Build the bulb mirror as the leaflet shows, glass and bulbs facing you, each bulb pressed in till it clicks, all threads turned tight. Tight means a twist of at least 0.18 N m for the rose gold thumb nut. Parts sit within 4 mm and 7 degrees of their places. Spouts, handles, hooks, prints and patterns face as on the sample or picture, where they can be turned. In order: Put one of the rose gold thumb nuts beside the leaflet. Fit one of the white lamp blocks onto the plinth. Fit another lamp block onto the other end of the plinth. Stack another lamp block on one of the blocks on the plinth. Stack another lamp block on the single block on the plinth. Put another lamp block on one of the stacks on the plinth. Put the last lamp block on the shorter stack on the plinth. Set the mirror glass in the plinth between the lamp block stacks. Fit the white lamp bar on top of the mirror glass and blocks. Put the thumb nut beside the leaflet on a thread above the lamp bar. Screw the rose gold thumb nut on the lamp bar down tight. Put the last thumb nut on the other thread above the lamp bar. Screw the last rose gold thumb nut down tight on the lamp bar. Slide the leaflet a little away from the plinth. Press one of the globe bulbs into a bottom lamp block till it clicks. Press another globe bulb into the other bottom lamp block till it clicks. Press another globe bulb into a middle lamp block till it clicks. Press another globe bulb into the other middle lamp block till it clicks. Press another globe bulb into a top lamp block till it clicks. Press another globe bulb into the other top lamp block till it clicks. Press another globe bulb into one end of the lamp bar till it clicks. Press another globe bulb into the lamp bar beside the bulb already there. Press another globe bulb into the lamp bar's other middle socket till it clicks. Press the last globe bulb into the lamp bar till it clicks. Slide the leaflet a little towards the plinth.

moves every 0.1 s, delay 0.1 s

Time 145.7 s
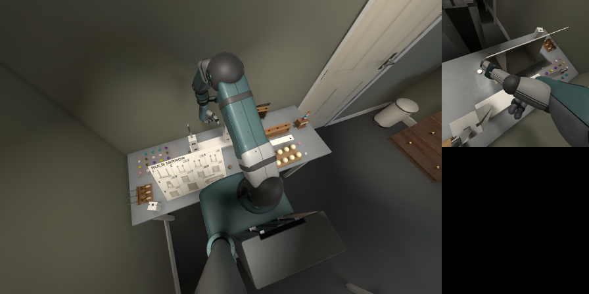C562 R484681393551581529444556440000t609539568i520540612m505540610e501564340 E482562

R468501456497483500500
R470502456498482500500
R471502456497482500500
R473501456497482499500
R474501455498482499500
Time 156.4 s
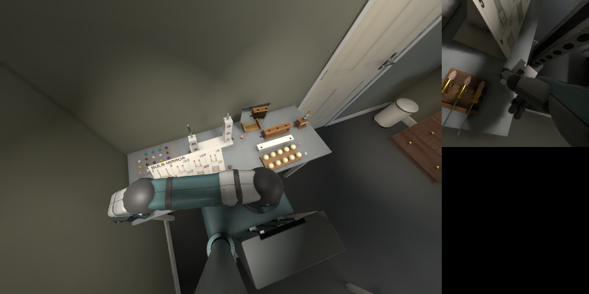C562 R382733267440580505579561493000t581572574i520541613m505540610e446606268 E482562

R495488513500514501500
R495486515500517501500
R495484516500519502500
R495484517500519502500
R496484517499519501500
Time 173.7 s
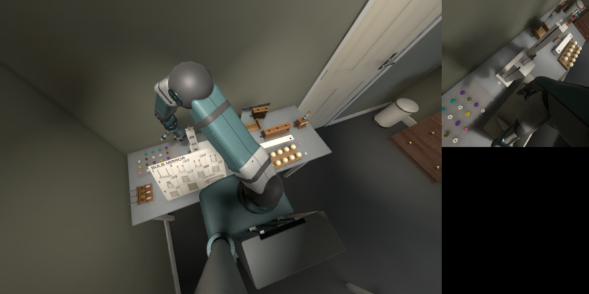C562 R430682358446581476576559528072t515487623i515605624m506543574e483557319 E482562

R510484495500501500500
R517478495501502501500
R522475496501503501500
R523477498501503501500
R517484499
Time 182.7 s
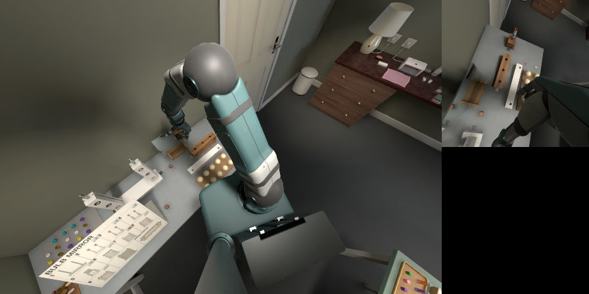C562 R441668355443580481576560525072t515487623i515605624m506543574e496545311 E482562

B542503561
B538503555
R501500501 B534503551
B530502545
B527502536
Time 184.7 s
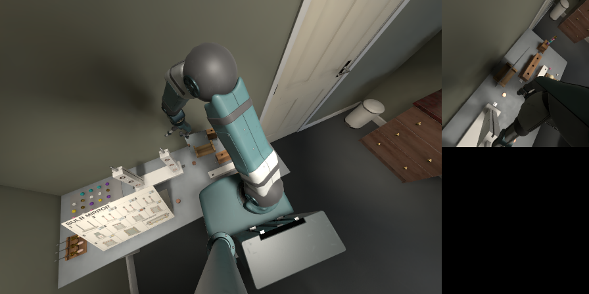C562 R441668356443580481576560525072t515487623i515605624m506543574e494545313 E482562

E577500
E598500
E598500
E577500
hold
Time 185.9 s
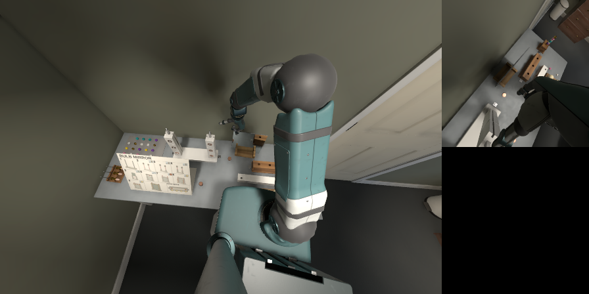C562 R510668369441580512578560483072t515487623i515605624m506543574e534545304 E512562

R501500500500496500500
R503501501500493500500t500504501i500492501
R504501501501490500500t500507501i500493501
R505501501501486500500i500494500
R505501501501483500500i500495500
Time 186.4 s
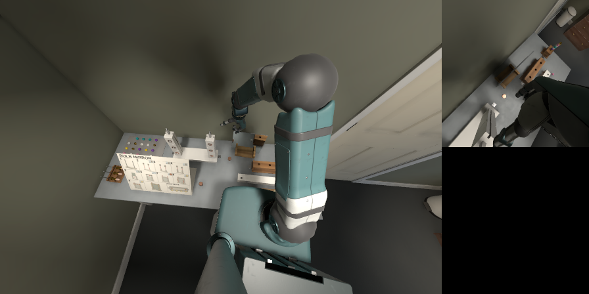C562 R511669369440580505580560494060t515495625i515596625m506543574e535545305 E512562

R506501501501482500500t500503500i500496500
R506501502501482500500t500503499i500495497
R506502502502481500500i500495496
R505502502502481500500t500504500i500494493
R505501501501481500500t500504498i500495492
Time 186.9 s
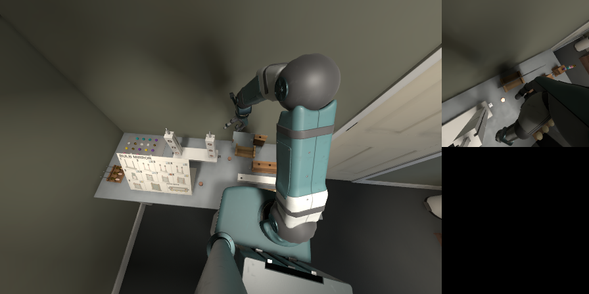C562 R515670369442580486577560523050t515501624i516587622m506543574e537546306 E512562

R505501501501481500500t500506494i500496492
R505501502501481500500t500506492i500496492
R505501502501482500500i500496492
R504501501501482499500t499505491i500496494
R504501501502481499500t500505492i501496497
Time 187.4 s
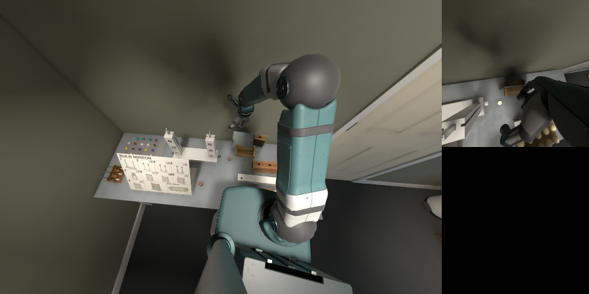C562 R517670369450581468565559549038t516509617i516579609m506543574e538547308 E512562

R504501501502481499500t500505492i501495499
R504501502501481499500t501505495i501495500
R503502502501481499500t501504497i501495500
R503502501501481499500t501505498i500495500
R503501501501482499500i500495500
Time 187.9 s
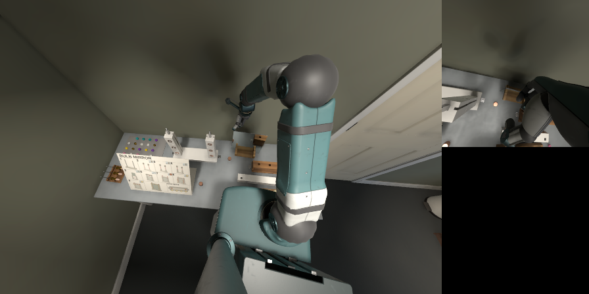C562 R520671369466582455544556570026t516517607i517572608m506543574e538548309 E512562

R503501501501482499500t500505499i500495500
R503501501501481499500i501495500
R503501500501481499500t501504500i501495500
R502501500501481499500i501495500
R502501500501481499500t501504500i500495500
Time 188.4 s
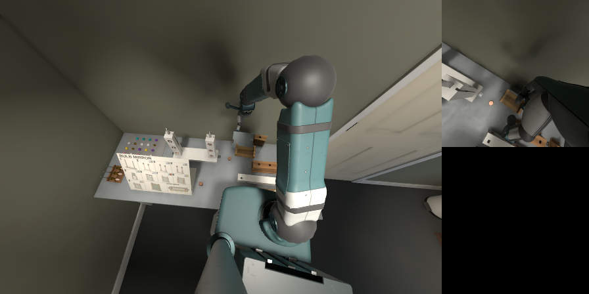C562 R522672369485584448518554582016t517523606i518565608m506543574e539549310 E512562

R502502501501482499500t500504500i500495500
R502502501501482499500t500504500i500495500
R502501500501481499500t500504500i500495500
R502501500501481498500t501504500i501495500
R502501500501481498500t501504500i501495500
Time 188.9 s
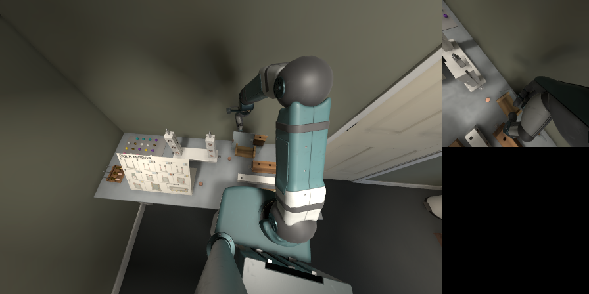C562 R524673369506585448490553584007t517529606i518558608m506543574e538550311 E512562

R502502501500481498500t500504500i500495500
R502502501500481498500t500505500i501495500
R502502500501482498500t500505500
R502501499501482498500t500504500i500498499
R503501499500481498500t500504500
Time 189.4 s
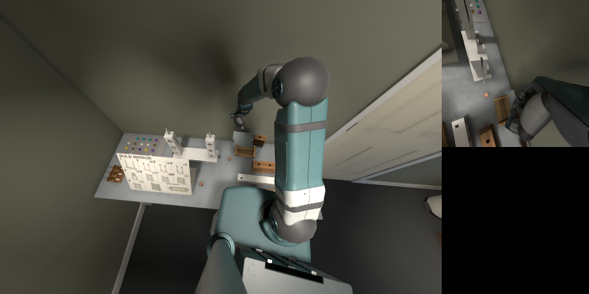C562 R526674370528585455460552575000t518536606i520551608m506543574e537551312 E512562

R503502500500481498500t500504500
R502503500500482498500t500504500
R502502499500481498500t500505500
R502502499500481498500t500500499
R502502500500481498500t500502498i500497499m500500499
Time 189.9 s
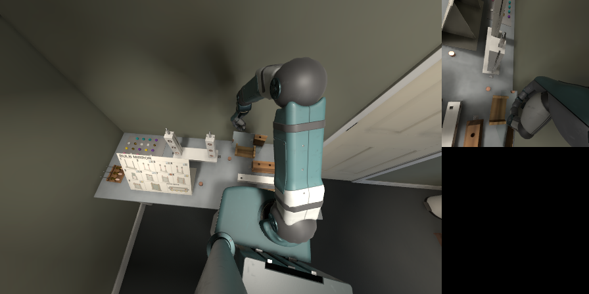C562 R528674370543584467440554559000t518540607i519552608m506543574e537551312 E512562

R503502500500481498500m500500497
R503502500500482498500
R503502499500482498500m500500497
R503502499500481498500m500500497
R503502499500481498500
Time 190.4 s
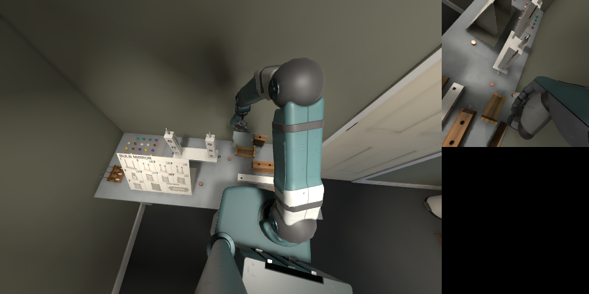C562 R530676371555582486424556533000t518539606i519551608m506543570e536552313 E512562

R503502500500481498500
R504502500500481498500m500500499
R504502500499482498500
R504502499499482498500
R505503499500481499500t500501499i500499499
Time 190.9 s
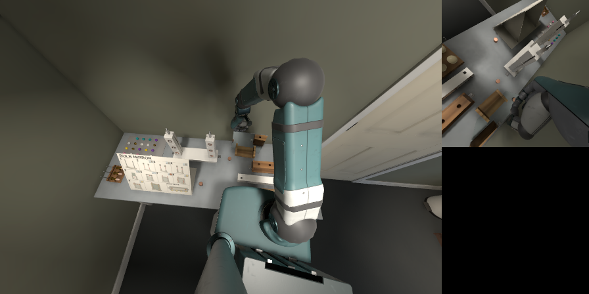C562 R532677372559581504419559507000t518539606i519551608m506544568e536552313 E512562

R505503500500481499500
R505502500499481499500
R505502500499481499500
R505503500499481499500
R505503500499482499500
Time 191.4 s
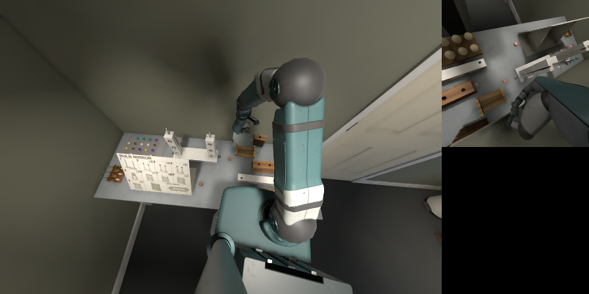C562 R534678372556579524424561478000t517539606i519551607m506544568e537552313 E512562

R505503500499482499500
R506502501499481499500
R506502501499481499500
R506502501499483499500
R504502500500489500500
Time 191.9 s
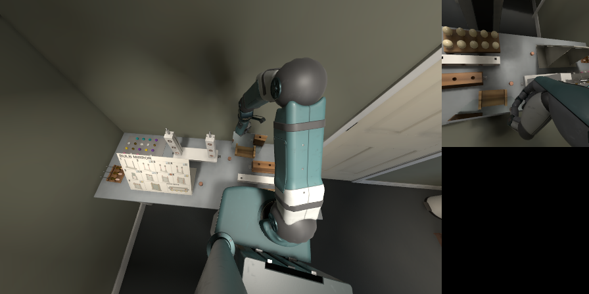C562 R537680373546579541437562452000t517539606i519551607m506544568e537552313 E512562

R501501500500496500500
R500500500
hold
R501500500500499500500
R503501500500492500500
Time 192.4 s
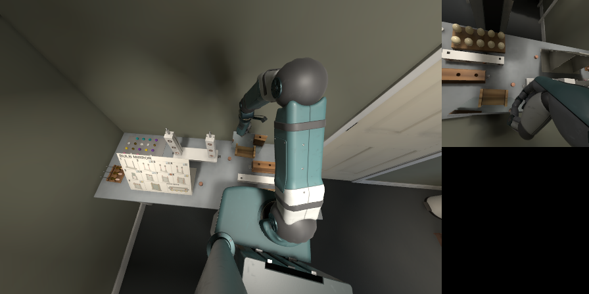C562 R537680373544579544441562448000t517539606i519551607m506544568e538552313 E512562

R505502501499485499500
R506502501499482499500t500502499i500498499
R507503501499481499500
R508503501499481499500
R508503502499481500500
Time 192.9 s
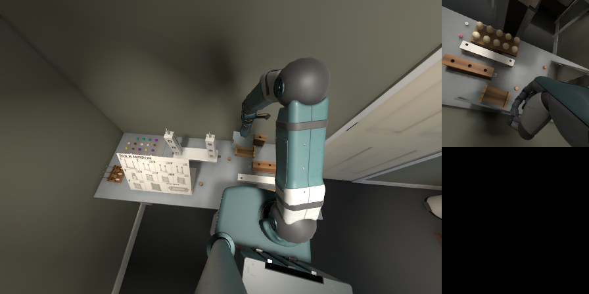C562 R540681374530579553459561433000t517539606i519551607m506544568e539552314 E512562

R507502502499482500500
R506502502499483500500i500499499
R506502502499485500500
R505502501499488500500
R503502501500492500500
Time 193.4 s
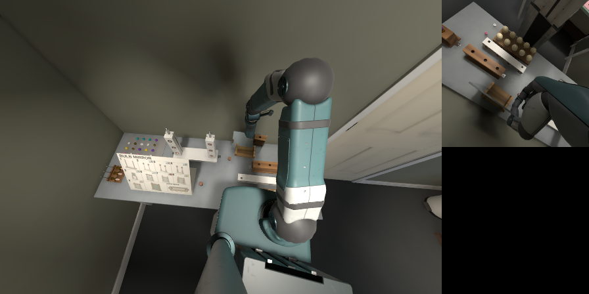C562 R542682376513580559482560422000t517539606i519551607m506544568e542553315 E512562

R502501501500495500500
R501500500
R501500500500499500500
hold
R500500500
Rt501497507i500498499
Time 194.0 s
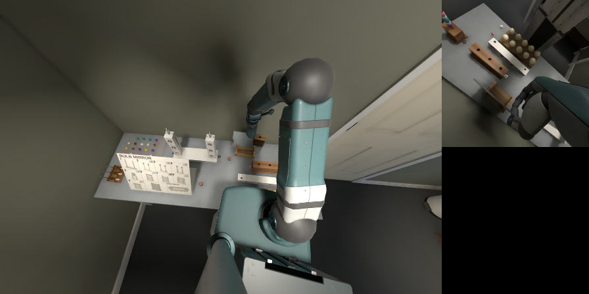C562 R543683376509580560488560421000t517539606i519551607m506544568e543553315 E512562

Rt500496509
Rt500495509
Rt499491509i500499500
Rt499490507
Rt499491506
Rt499494504
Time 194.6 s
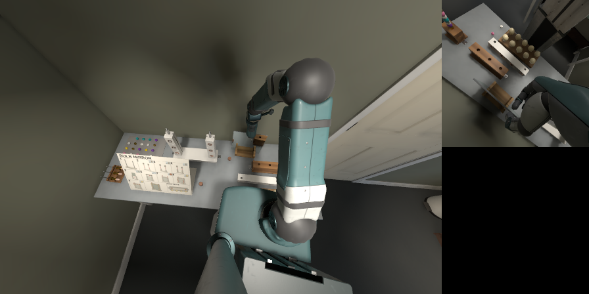C562 R543683376509580560488560421002t517529619i520549607m506543568e543553315 E512562

Rt499496503
Rt499497502
Rt499497501
hold
Rt500498501
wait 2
R501504499
R502509499
R502516499
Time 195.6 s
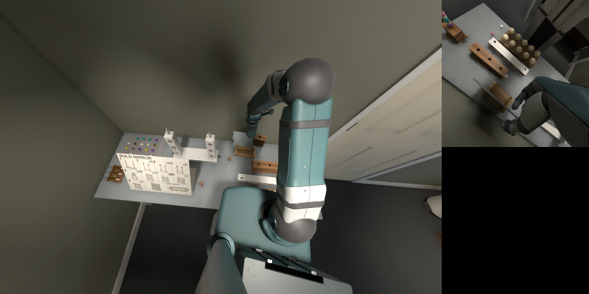C562 R543684376509580560488560421012t515520625i520549607m506543568e543553315 E512562

R502520500500501500500
R501522500
R500521500
R500517502
R501512504
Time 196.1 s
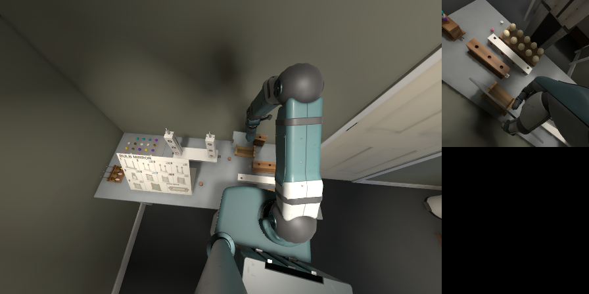C562 R544694376510580559487560421012t515519625i520549607m506543568e542560321 E512562

R502507505
R501504504
R500502503
hold
hold
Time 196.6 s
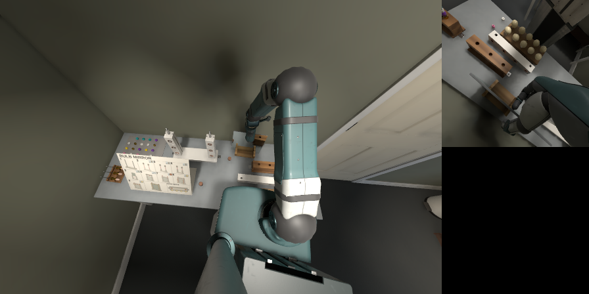C562 R544698378510580559487560421012t515519625i520549607m506543568e542563324 E512562

hold
Rt500499500
Rt500516499
Rt501526496
Rt502526496
Rt503525493
Rt504524491
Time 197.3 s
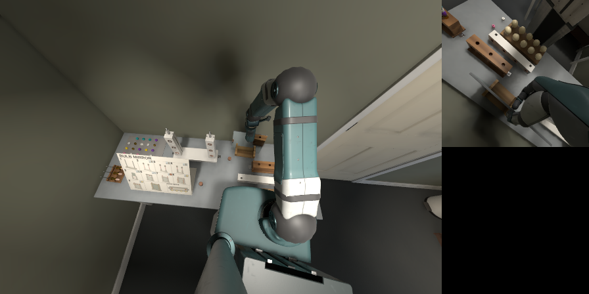C562 R544698378510580559487560421000t516540623i519551607m506543568e542563324 E512562

Rt503524491
R500501500t504524491
hold
Ri501495499
hold
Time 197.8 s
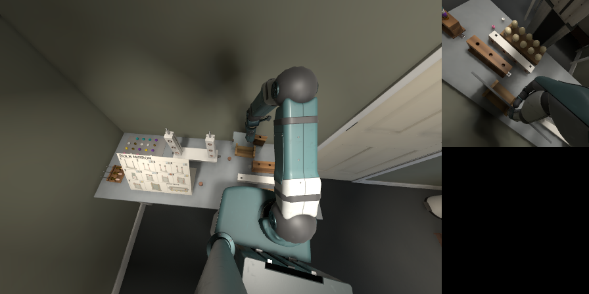C562 R544697378510580559487560421000t516544623i519554607m506543568e543563324 E512562

hold
hold
R500499501
R500494501
R501490502
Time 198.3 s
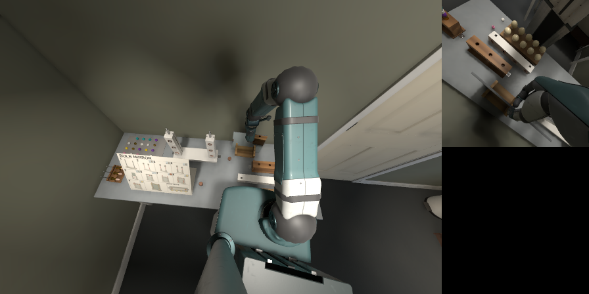C562 R544697378510580559487560421000t516545623i519555608m506543568e543563323 E512562

R501485502
R501481501501499500500
R500478500
R500475500
R500474500
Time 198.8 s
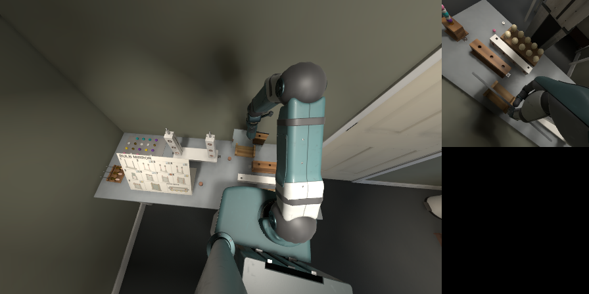C562 R544688378509580559488560421000t516546623i519556608m506543568e543558319 E512562

R500478500
R500485499
R500492499
hold
hold
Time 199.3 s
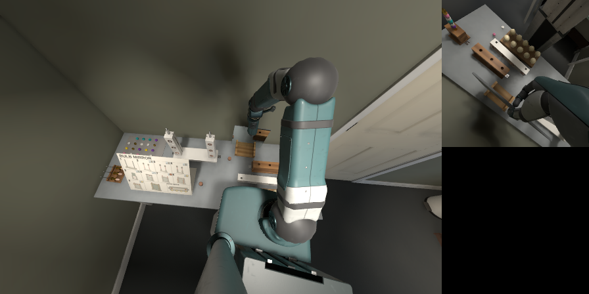C562 R544680378509580560488560421000t516546623i519556609m506543568e543553314 E512562

hold
R497496500
R492492500
R485486500500499500500
R479481501500498500500
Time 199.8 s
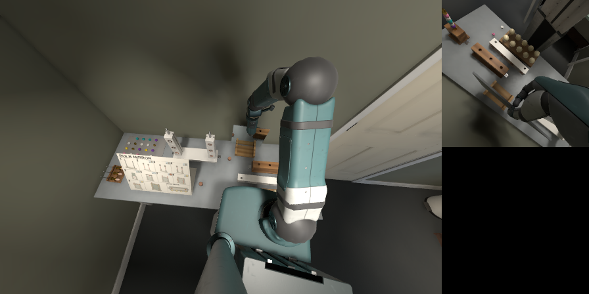C562 R542678379509580560488560421000t516546623i519557609m506543568e543552314 E512562

R472476501500498500500
R468473501500498500500
R466471501500498500500
R466471501500497500500
R467471501500497500500
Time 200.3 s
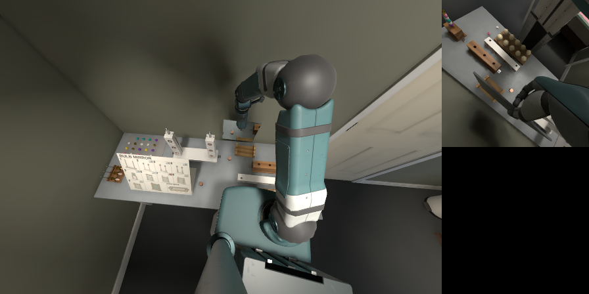C562 R526665379507580560491560420000t516546623i519557610m506543568e537547308 E512562

R467470501500498500500
R467471500500498500500
R467471500501498500500
R467470499501498500500
R467471498500498500500
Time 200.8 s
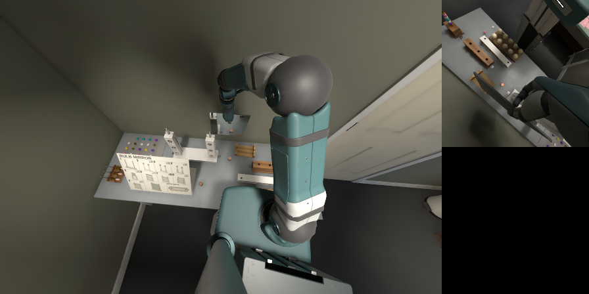C562 R508650380504580560494560420000t516546623i519557610m506543568e531544302 E512562

R467471498500498500500
R467471498500498500500
R467470498
R467470497500498500500
R467470496
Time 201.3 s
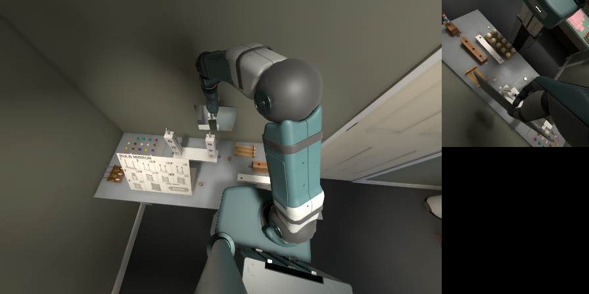C562 R490635379503580560497560420000t516546623i519557610m506543568e525543298 E512562

R468471495
R468471495501499500500
R468470494
R468470492500499500500
R467471491
